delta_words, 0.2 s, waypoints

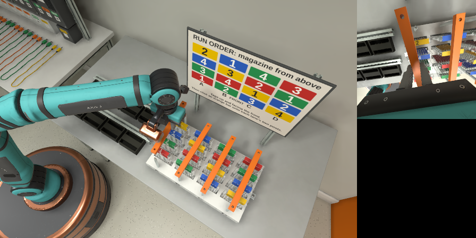R -55 713 363, 0 100 -3, 88 -1 -47, 19. Base. Camera 905, -3 88 48, 100 3 0

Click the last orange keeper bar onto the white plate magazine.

R right 2 down 20 near 22 tipaway 2 cw 4 close 19 B500500500
